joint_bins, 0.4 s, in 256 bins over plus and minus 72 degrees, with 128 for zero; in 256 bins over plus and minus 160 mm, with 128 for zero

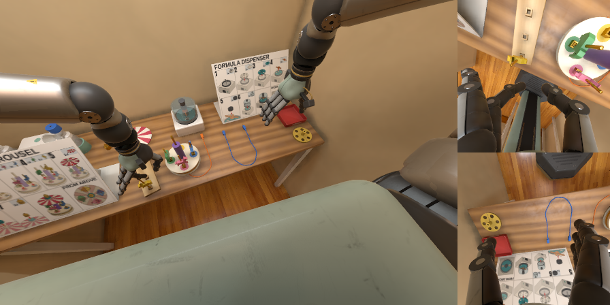R joints -29 137 26 120 -58 28 61, 458 -322 267, 0 0 -100, 0 100 0, 126, tips 0 -75 145, 23 74 147, 0 74 147, -23 74 147. L joints 119 35 -128 126 -65 9 -71, 415 198 158, -4 7 -100, 41 -91 -8, 26, tips 0 22 144, 23 -95 136, 0 -21 146, -23 -103 129. Torso joints 718. Base. Camera 120 -19 669, 50 -14 -86, -27 -96 0

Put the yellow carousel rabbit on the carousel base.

128 128 128 128 128 128 128 255 128 128 128 128 128 128 128 128 128 128 128 128 125 131 130 132 125 124 116 52 128 128 128 128 128 128 128 128 128 128 128 128 127 128 128 128
